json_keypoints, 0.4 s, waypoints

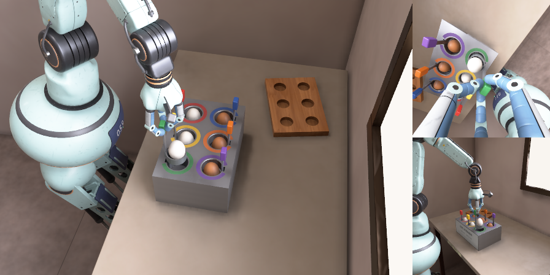R 264 -204 255, 3 0 -100, -99 10 -3, 10, tips 0 -3 145, 15 7 146, -17 9 146. Base. Camera 446 -960 1088, -7 66 -75, 99 10 -1
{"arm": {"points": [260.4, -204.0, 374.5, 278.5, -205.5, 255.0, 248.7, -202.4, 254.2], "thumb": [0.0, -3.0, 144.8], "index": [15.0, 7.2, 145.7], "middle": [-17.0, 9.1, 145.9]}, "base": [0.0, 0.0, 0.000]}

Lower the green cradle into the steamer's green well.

{"arm": {"points": [260.2, -203.9, 370.0, 273.4, -204.6, 250.3, 253.5, -202.6, 249.7], "thumb": [0.0, 7.6, 138.6], "index": [-7.0, -0.2, 133.7], "middle": [4.9, 1.4, 134.8]}, "base": [-0.1, -0.1, 0.000]}
